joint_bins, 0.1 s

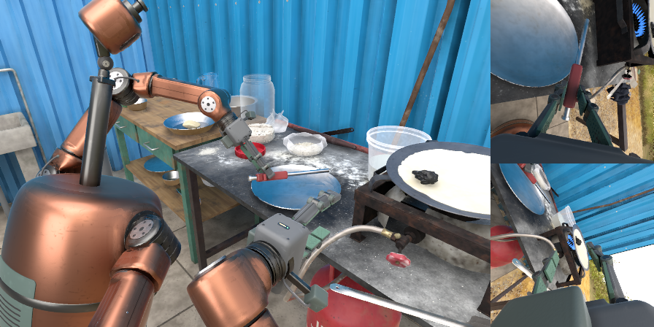R joints -52 29 105 110 -36 59 56, 246 -629 1052, 98 -12 -14, 13 -12 98, 69. L joints 160 27 -103 80 -33 42 38, 527 -344 944, 11 -62 -78, -56 -68 47, 25. Torso joints 63. Camera -231 -783 1403, 74 51 -44, 55 -84 -4

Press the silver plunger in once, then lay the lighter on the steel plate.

128 128 128 128 128 128 128 127 127 123 125 121 119 133 124 1 128
